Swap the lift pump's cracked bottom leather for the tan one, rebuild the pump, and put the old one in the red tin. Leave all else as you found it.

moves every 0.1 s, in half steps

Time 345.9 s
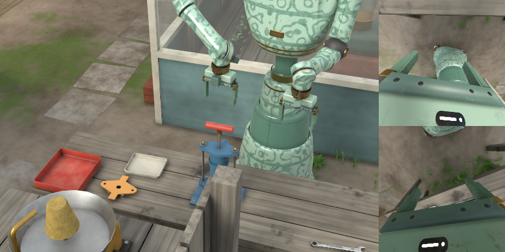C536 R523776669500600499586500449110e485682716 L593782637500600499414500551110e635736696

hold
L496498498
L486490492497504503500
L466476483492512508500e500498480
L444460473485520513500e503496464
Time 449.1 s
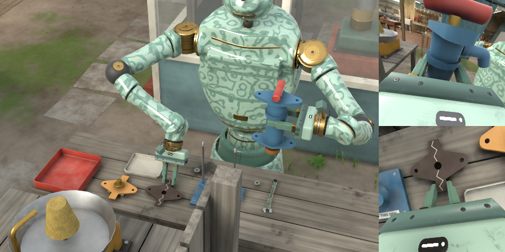C536 R475819598488590459405501530025e430738660 L556723570405500532532500595058e639763605

R499512502
R500508504
hold
hold
R500502504504500500519
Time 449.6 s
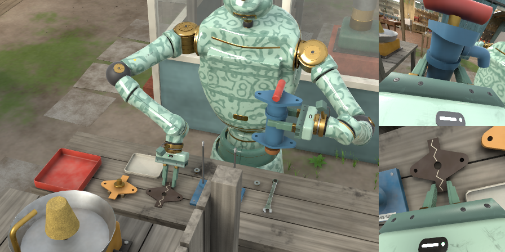C536 R475821597487589457405500530025e430740660 L556723570405500532532500595058e639763605

hold
hold
hold
R501500503
R503488508
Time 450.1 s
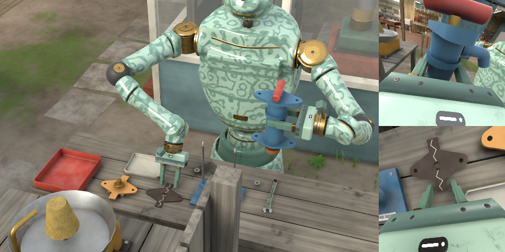C536 R475821598487590458405500530044e430739660 L556723570405500532532500595058e639763605

R504472515
R502448525
R492434534498500499500
R464444532e467460547
R433464528497500501500e461470564
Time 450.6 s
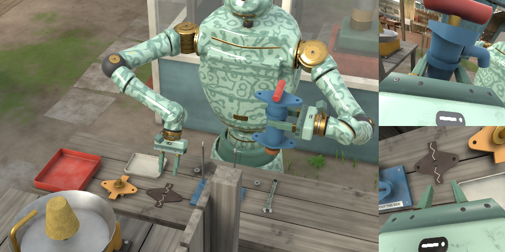C536 R472810604487590458405500530044e425732666 L556723570405500532532500595058e639763605

R412480523495500502500e459482578
R403486523495500502500e462490586
R399486521495502502500e468492589
R401488522495502502500e477496584
R408490521e482496575
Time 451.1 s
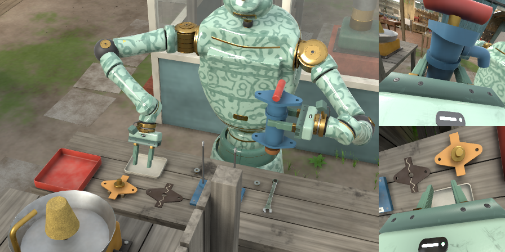C536 R448806609486588454405500531044e416729688 L556723570405500532532500595058e639763605

R420494518497500501500e487494560
R447504512497500501500e495500533
R475514507e499508513
R492512503
hold
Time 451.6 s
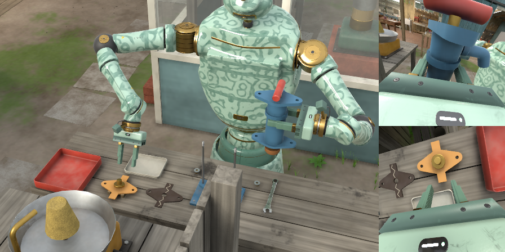C536 R436807611485587453405500530044e414730696 L556723570405500532532500595058e639763605

hold
hold
hold
R499512493
R496530485
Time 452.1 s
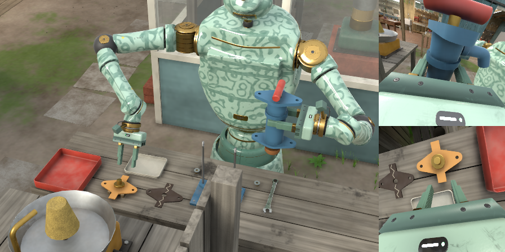C536 R436808610485587453405500531044e415730695 L556723571405500532532500595058e639763605

R494540480
R494540478
R495532482
R496524489
R498512495
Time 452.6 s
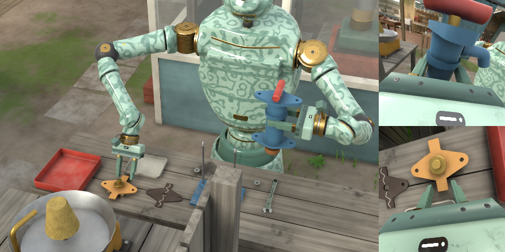C536 R434818605485587453405500531044e416734688 L556723570405500532532500595058e639763605

hold
hold
R501498503498500499460
R501498503500500500460
R501498503500500500460
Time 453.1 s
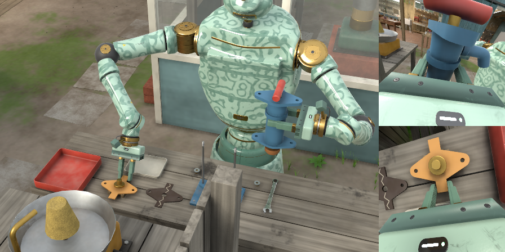C536 R434819605485587453405501531025e416735688 L556723570405500532532500595058e639763605

R501496503500500500490
R499496502497500501490
R499498502499500502490
R501498503500500500500
R501498503
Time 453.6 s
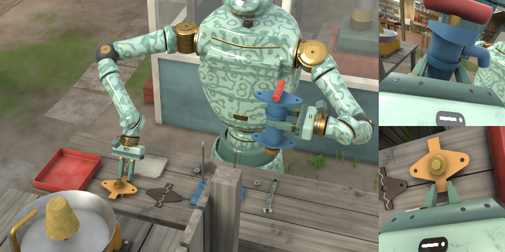C536 R434819605485587453405500531025e416735688 L556723570405500532532500595058e639763605

hold
hold
hold
R499478502
R501456503e496476509
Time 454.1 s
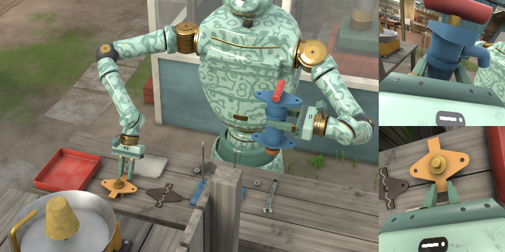C536 R434816605485587453405500531025e416734688 L556723570405500532532500595058e639763605

R512424503e494464513
R526402505e495458517
R541390507e496458514
R549390508e499458508
R555394509e503460497
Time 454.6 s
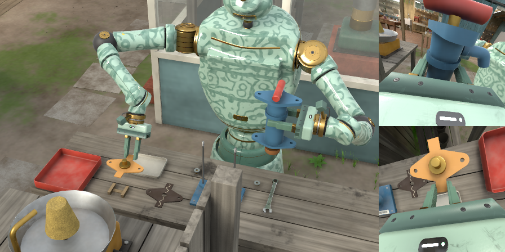C536 R443792606485587453405500531025e415724692 L556723570405500532532500595058e639763605

R556392507e506454492
R558392508
R558396508
R566402503
R578410497
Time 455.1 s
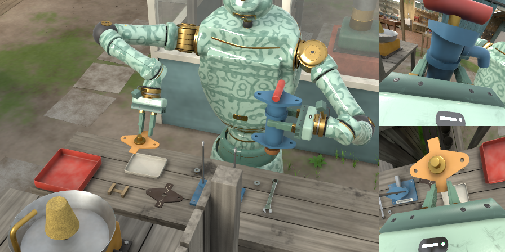C536 R458766607485587453405500531025e417713687 L556723570405500532532500595058e639763605

R591426487
R600444480e546448420
R608466473e554456410
R609482469498498499500e565468406
R612492468e570476409
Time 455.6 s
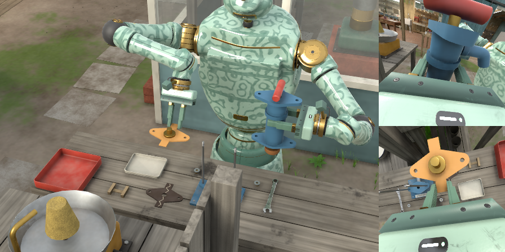C536 R485757600485587453405500530025e430701666 L556723570405500532532500595058e639763605

R611494465e580480413
R611496465
R610496467
R608496468
R598496471
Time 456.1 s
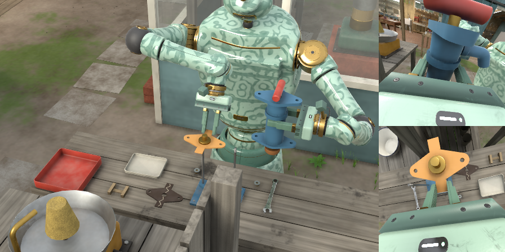C536 R513756591485587453405500530025e453697645 L556723570405500532532500595058e639763605

R570504480
R540510489
hold
R502500501
hold
hold
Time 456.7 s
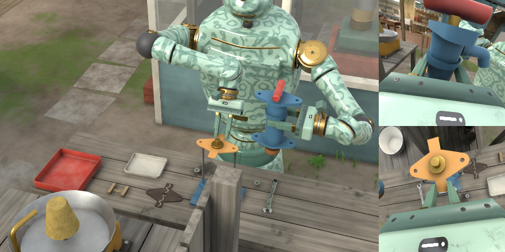C536 R521758588485587453405500530025e462698640 L556723570405500532532500595058e639763605

R504502517
R507506529
R509506534
R508506532
R506508522
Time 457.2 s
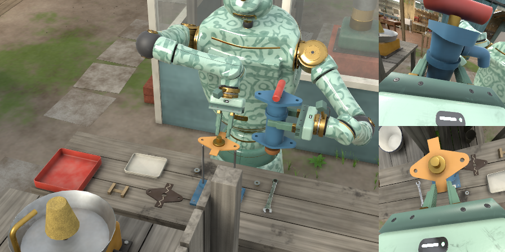C536 R522760593485587452405500530025e462698640 L556723570405500532532500595058e639763605

R502510512
R500512504
R501514503
R501512503
R500508504
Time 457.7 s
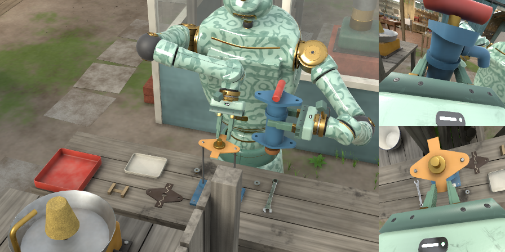C536 R522764594485587453405500530025e462700639 L556723570405500532532500595058e639763605

R500504504
hold
hold
hold
R500512504
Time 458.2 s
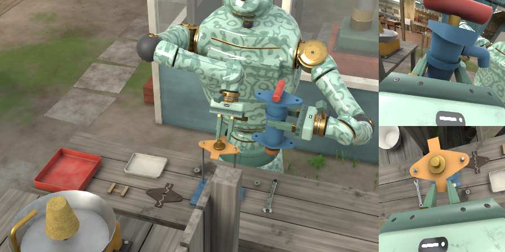C536 R522765594485587453405500530025e462701639 L556723570405500532532500595058e639763605

R500530504
R501548503
R501558503
R500564504
R500564504
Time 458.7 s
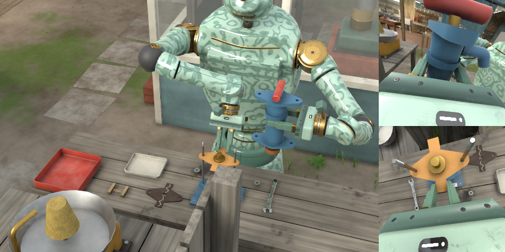C536 R523780594485587453405500530025e463709636 L556723570405500532532500595058e639763605

R498566504
R499566502
R501564503
R502564505
R500564504
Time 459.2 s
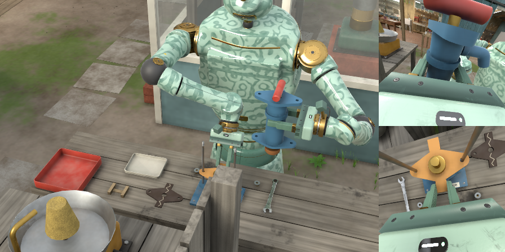C536 R523798594485587453405500530025e465721633 L556723570405500532532500595058e639763605

R498560504
R501544503
R501530503
R500520504
R500518504
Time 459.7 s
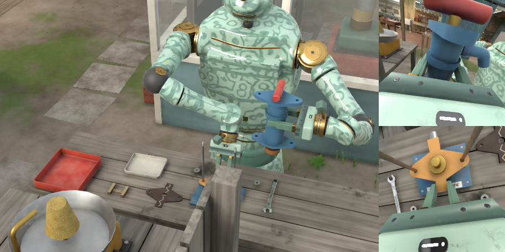C536 R523808594485587453405500530025e466729632 L556723570405500532532500595058e639763605

hold
R499502502500500500519 L498492506
R499502502500500500500e503496499 L485492509
R500498504 L465492515
R504482515 L436492527
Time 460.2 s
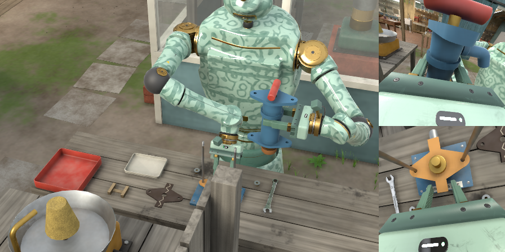C536 R523809595485587452405500530044e467729632 L551723572405500532532500595058e638764604

R506466527501502498487 L412492536
R502454540503512493500 L399490541
R495454550505526485500 L397490540
R477472549511554470500 L397490540
R456496540516578459500 L400494539
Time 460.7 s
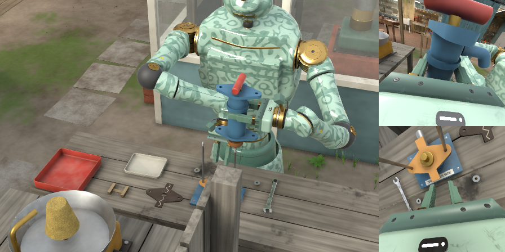C536 R520800605488591461417512555031e461726634 L525723581405500532532500595058e623767601

R445510537521594457500 L418504532
R443512536522600459500 L441518525
R445510537524602465500 L471530516
R446512538527602473500e443544551 L492536509
R450514535527596479500 L500536504
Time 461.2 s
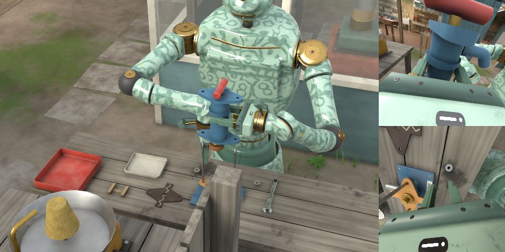C536 R506804614497599489497511599031e443740647 L514731585405499532532500595058e615772602

R457518529523586486500 L501528503
R471528522517556492500 L500514504
R486532511510526498500
R498522506503508499500
hold
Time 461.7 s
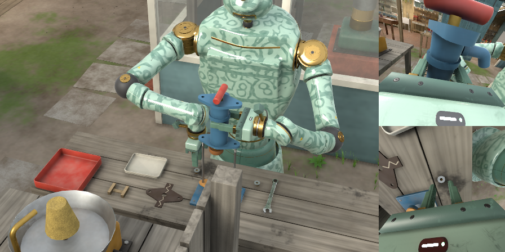C536 R501810617501600500533499595031e438748653 L514735585405500532532500595058e615774604

hold
L501492503
hold
hold
hold
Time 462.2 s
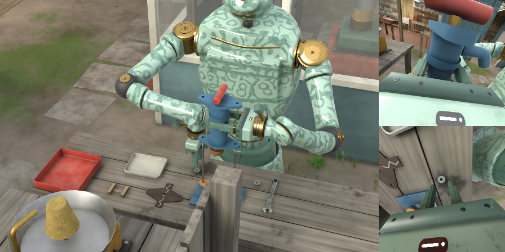C536 R501810617501600500532500595031e438748653 L514735584405500532532500595058e615774604

hold
hold
hold
hold
hold
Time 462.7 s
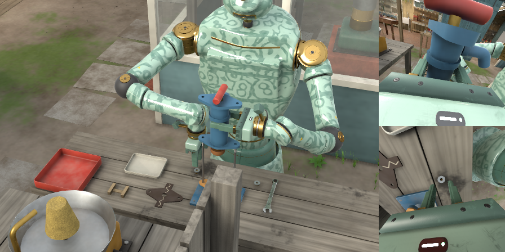C536 R501810617501600500532500595031e438748653 L514735584405500532532500595058e615774604

hold
hold
hold
L501496503
L503500503
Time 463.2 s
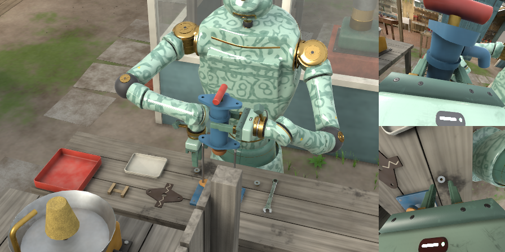C536 R501810617501600500532500595031e438748653 L514735584405500532532500595058e615774604

L503504503
L501504503
L501504503
L500502504
hold
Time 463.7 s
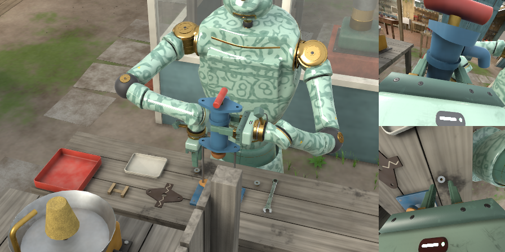C536 R501810617501600500532500595031e438748653 L514738584405500532532500595058e615776606

hold
hold
hold
hold
L500508504
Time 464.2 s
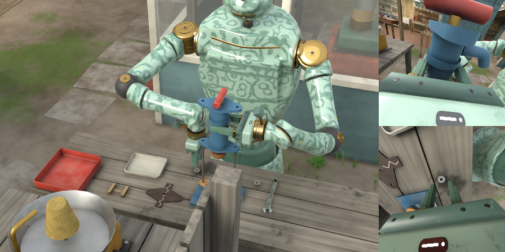C536 R501810617501600500532500595031e438748653 L514738584405500532532500595058e615776606

L500526504
L500546504
L500554504
L500562504
L500564504
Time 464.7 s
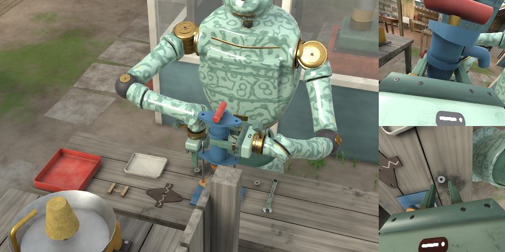C536 R501810617501600500532500595031e438748653 L514753584405500532532500595058e616782611

L502562505
L502554505
L500538504
L500520504
L500508504
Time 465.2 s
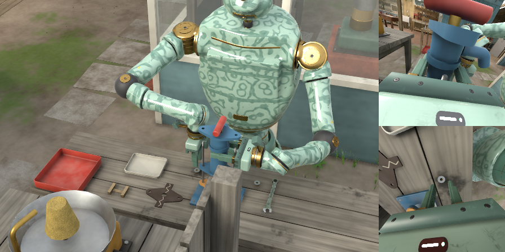C536 R501810617501600500532500595031e438748653 L514766584405500532532500595058e615787617

L500506504
L500506504
L500508504
L500510504
L500508504
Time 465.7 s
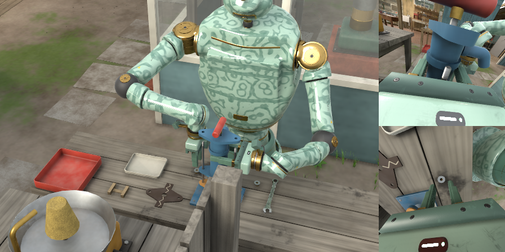C536 R501810617501600500532500595031e438748653 L514769584405500532532500595058e615788618

L500508504
L500508504
L500508504
L500504504
L500502504
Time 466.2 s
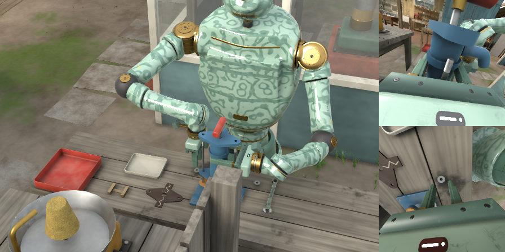C536 R501810617501600500532500595031e438748653 L514772584405499532532501595058e615789619

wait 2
L501498503
L504496502
L502496501
hold
L499496502
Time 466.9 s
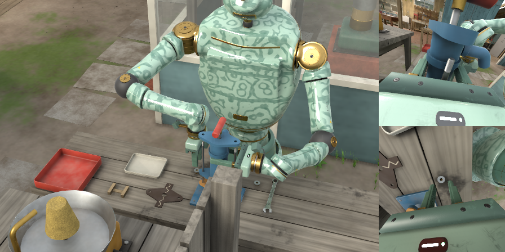C536 R501810617501600500532500595031e438748653 L514772584405499532532500595058e614789619

L497496501
L497496503
hold
L498496506
L498496506
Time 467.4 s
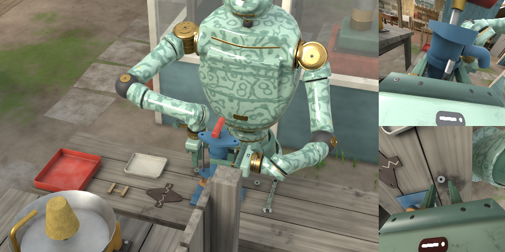C536 R501810617501600500532500595031e438748653 L514772584405500532532500595058e614789619

L499496508
L501496507
L503496508
L504496506
L505496504
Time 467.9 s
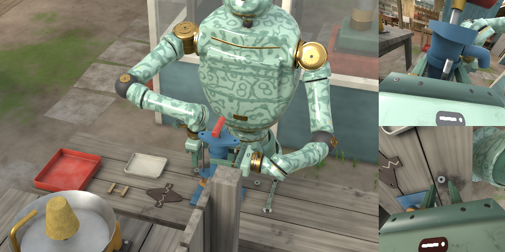C536 R501810617501600500532500595031e438748653 L514772584405499531531501595058e615789619

L507496503
L506496502
L504496500
L503496499
L501496498
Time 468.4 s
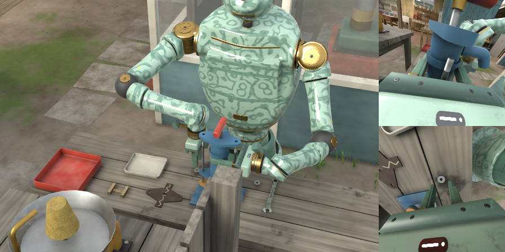C536 R501810617501600500532500595031e438748653 L515772584405499532532500595058e615789619

L498496499
L496496500
L495496502
L494496504
L497492507
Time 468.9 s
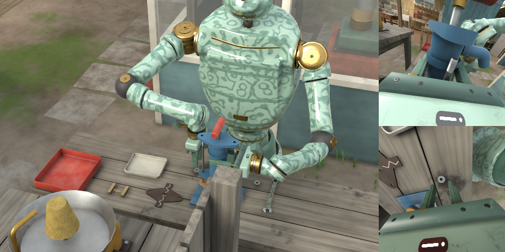C536 R501810617501600500532500595031e438748653 L514772584405500532532499595058e614789619

L498490510
L500492509
L502492510
L505492509
L508492508
